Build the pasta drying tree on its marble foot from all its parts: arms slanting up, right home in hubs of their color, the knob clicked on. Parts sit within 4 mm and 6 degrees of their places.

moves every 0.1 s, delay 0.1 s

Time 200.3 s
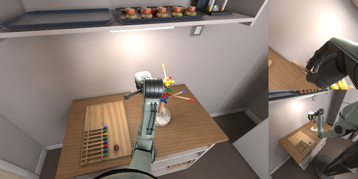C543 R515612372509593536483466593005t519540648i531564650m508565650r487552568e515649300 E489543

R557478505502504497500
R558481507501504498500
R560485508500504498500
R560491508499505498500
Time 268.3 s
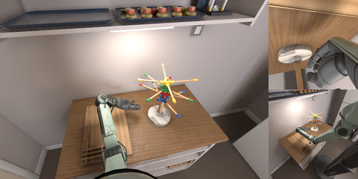C543 R504671381599504489505578563011t520542648i531572650m508572649r486548579e477654294 E489543

R461511468513509524500t500498500
R462511467512510524500
R462511466511510525500
R461510466511510525500t500500501
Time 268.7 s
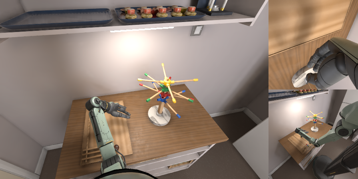C543 R483679364586547480486560579014t520540648i530572650m508573650r487549580e476660282 E489543

R461509465510510525500
R461508464509510525500
R461508464508510526500
R462507464507510526500
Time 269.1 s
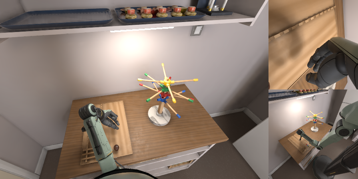C543 R464684348559578479478540589014t520540649i530572650m508573650r487549580e479665270 E489543

R463507464507509526500
R466506467506509525500
R469505469505508524500
R473506473503507521500
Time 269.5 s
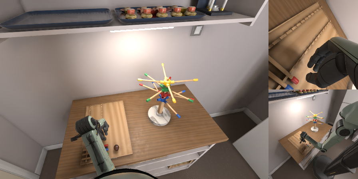C543 R449687335528594482478524594014t520540649i530572650m508573650r487549580e484669259 E489543

R478508478502506518500
R485513485501504512500
R492517492500502507500
R497513497500501504500
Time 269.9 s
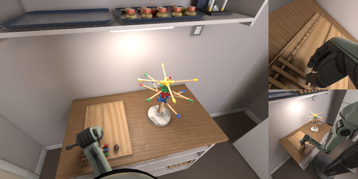C543 R439693326504599484480516597014t520540649i530572650m508573650r487549580e493671246 E489543

hold
R500501500
hold
hold
R500504499
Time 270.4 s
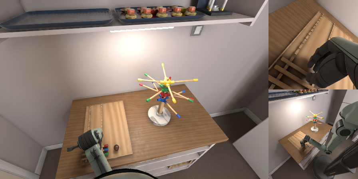C543 R439694326503599484480516597014t520540649i530572650m508573650r487549580e493671245 E489543

R500509498501499500500
R501511499
R501510500
R500508500
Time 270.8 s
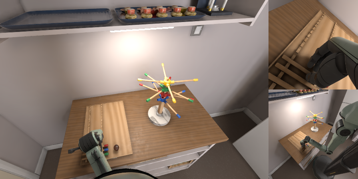C543 R439698326503599485479515597014t520540649i530572650m508573650r487549580e495671243 E489543

R500506500
R500504500
hold
hold
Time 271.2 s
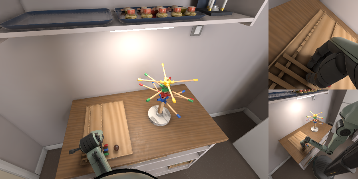C543 R439700326503599485479515597013t519540649i530572649m508573650r487549580e495671242 E489543

Rt500502500i500499501m500497500
Ri500497501m500495500
Ri500496501m500495500
Rt500502499i500494500m500495500
Ri500493500m500495500
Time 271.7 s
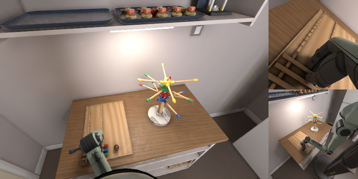C543 R439700326502599486479515597010t519539649i530569651m508568650r487549580e495671242 E489543

Rt500504499i500497499m500499499
Rt500508498m500499498r500500499
Rt501513497i499498498m500497498r500500496
Rt501515496i499496498m500496498
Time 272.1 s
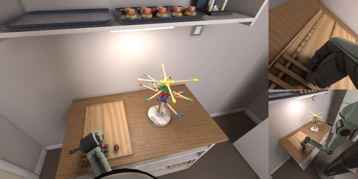C543 R439700326503599485479515597006t519540649i531566650m508566649r487549579e495671242 E489543

Ri499495498r500500496
R500502500t501513496m499495498r500500497
Rr500500497
Rr500500497
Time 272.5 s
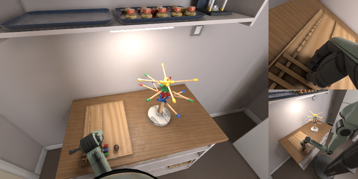C543 R439700326503599485479515597005t519541649i530566650m508566649r487549574e495671242 E489543

Rr500501497
hold
R500501500r500501497
R500498500
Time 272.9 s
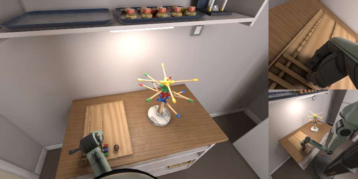C543 R439700326503599485479515597005t519542649i530566650m508566649r487550571e495671242 E489543

R500495500
R500490500r499501498
R501487500499500500500
R501485501498501501500
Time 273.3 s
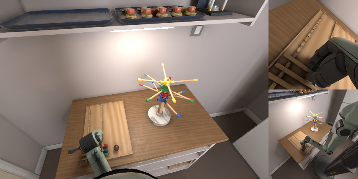C543 R439697325503599485479515597005t519542649i530566650m508566650r487550568e495671243 E489543

R502484503496503503500
R506485505493506507500
R510487507489508511500
R513488510486510515500
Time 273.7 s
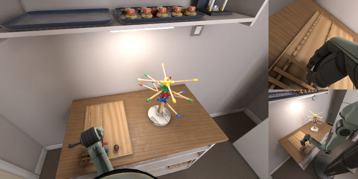C543 R441690327493597477484522596005t519542649i530566650m508566650r486551567e492671248 E489543

R516489511484512517500
R518489511484512518500
R519489511484512519500
R521490510484512520500
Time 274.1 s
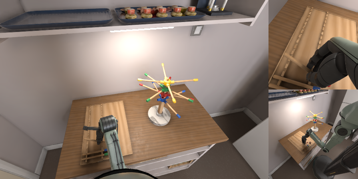C543 R446684330463583459492541591005t519542649i530566650m508566650r486551567e493670256 E489543

R522490509484512520500
R522490509484512521500
R522490508484512521500
R522491507485512521500
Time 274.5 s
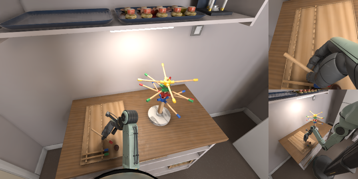C543 R455679334431554451492560579005t519542649i530566650m508566650r486551567e498669259 E489543

R523491506485511521500
R525490505485511521500
R526489505485511522500
R527489504485511522500
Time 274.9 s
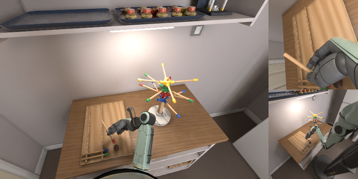C543 R465672337411517457482573566005t519542649i530566650m508566650r486551567e503669259 E489543

R528488503485511522500
R530487502485510523500
R531487502485509523500
R531487502485508523500
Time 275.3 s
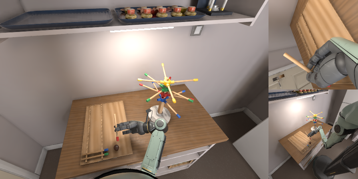C543 R478665339407475474465578552005t519542649i530566650m508566650r486551567e506669258 E489543

R532486502485508524500
R534485503485508524500
R536484503485507524500
R538483504485507524500
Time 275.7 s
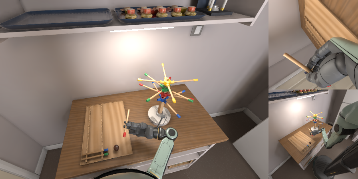C543 R491658341418443492446573542005t519542649i530566650m508566650r486551567e508669257 E489543

R541481506486507524500
R545478507487507525500
R547476508488506524500
R544478508489505522500
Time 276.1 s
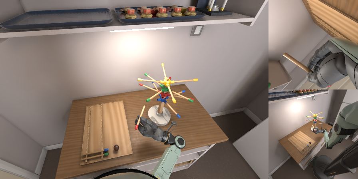C543 R514646345449416518423554534005t519542649i530566650m508566650r486551567e510669255 E489543

R540480509491505519500
R533484512494504515500
R525489515496502511500
R516495517498501506500
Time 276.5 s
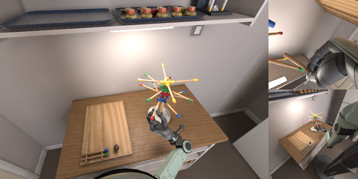C543 R532638350473409531413537533005t519542649i530566650m508566650r486551567e514668257 E489543

R508499517
R503500510500500501500
hold
hold
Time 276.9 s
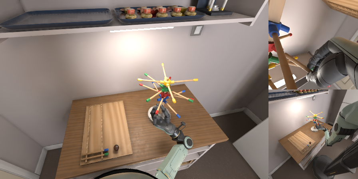C543 R536637356477408532412533533005t519542649i530566650m508566650r486551567e516667261 E489543

hold
hold
R499500502
R498500504501501499500
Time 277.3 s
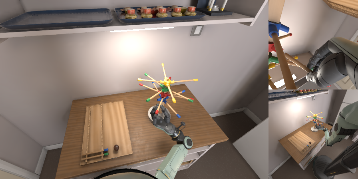C543 R536637356477408532412533533005t519542649i530566650m508566650r486551567e516667261 E489543

R499500505
R501500504
R502500503
R502501504
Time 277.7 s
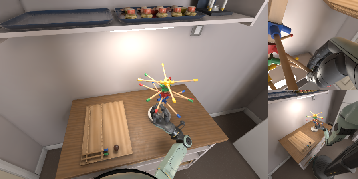C543 R536637358477408532412534534005t519542649i530566650m508566650r486551567e517667262 E489543

R502501505
R502501505
hold
hold
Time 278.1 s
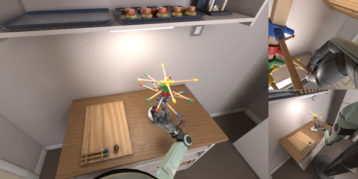C543 R537638359477408532412534534005t519542649i530566650m508566650r486551567e518666264 E489543

hold
R501500503
R503501507
R504502508
R503502508
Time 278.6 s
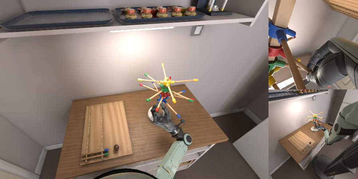C543 R538638361477408532412534534005t519542649i530566650m508566650r486551567e520665266 E489543

R502501506
R502501503t501509497i499496498m500496498
R501500501t500503499i500498499m500499499
Rt500499500i500501500m500501500
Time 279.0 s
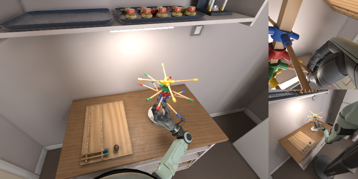C543 R539639364477408532412534534005t519542649i530566650m508566650r486551567e521664268 E489543

hold
Rt500499500i500501500m500501500
Ri500501500m500501500
Rt500497500i500503500m500503500
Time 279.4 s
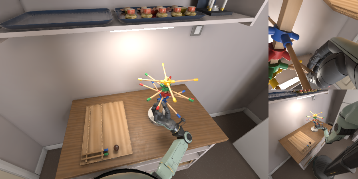C543 R539639364477408532412534534009t519540649i531568650m508568650r486551567e521664268 E489543

Rt500494500i500508500m500508500r500499504
Rt500496500r501497507
Rt500499500r501497508
Rr500499507
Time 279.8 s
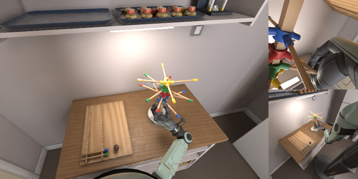C543 R539639364477408532412534534021t519535649i531575650m508575650r486549572e521664268 E489543

Rr500500505
hold
Rr500500502
hold
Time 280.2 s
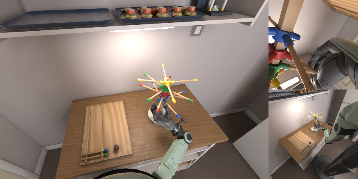C543 R539639364477408532412534534021t519536649i531576650m508576650r487548579e521664268 E489543

hold
hold
R500502499
R502507497
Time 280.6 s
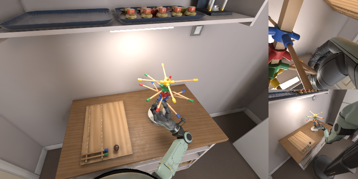C543 R539639364477408532412534534021t519536649i531576650m508576650r486548579e521664268 E489543

R503513495
R499518492500499497500
R493521491500498493500t500502500i500499500m500498500
R482521489500496486500i500501500m501500500
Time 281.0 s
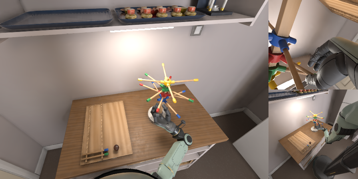C543 R538645361473409531413537533021t519536649i531576650m508576650r486548579e522664267 E489543

R472520488500495480500t501505499i500498500m500498500r500500499
R465521486500494475500t500501500i500499500r500500501
R461522485501493472500i500501500m500499500
R458525484503493472500t500504499i500499499m500498499r500500499
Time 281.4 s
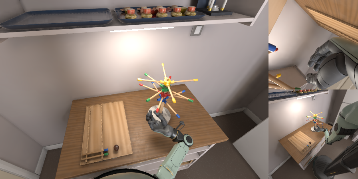C543 R526654356448420529424559528016t519539648i531575650m508574650r486548579e520665265 E489543

R457527484506493473500t500501500i500499500m500499500r500501500
R453527483510492475500i500501500
R450526483513491477500t500503499i500499500m500498499r500500499
R448523484515490479500t501509497i499496499m500496498r500500496
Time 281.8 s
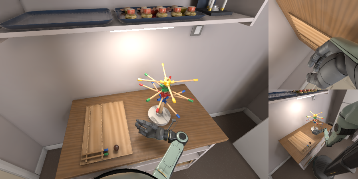C543 R502669347415449512454584529015t519540648i531575650m508573650r486549580e510669258 E489543

R448520485516489481500t501510497i499495499m500495498
R452515486516487481500m500497499r500500496
R457511488516487480500r500500497
R463508491516487479500t499490503i501502501m500504502r500500504
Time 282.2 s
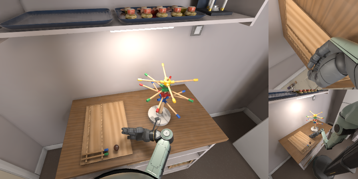C543 R479678339404477486474586544000t520550645i530570649m508568648r486549575e503670253 E489543

R468505492515487479500
R471502493515487479500
R473501493515487479500
R475500493514487479500
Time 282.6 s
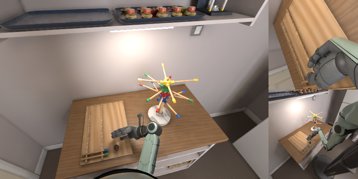C543 R465682335407515465490579560013t519540648i531572650m508572649r486549579e500670252 E489543

R476500491513487479500
R477500490513486479500
R477501488512485479500
R476502487512484479500
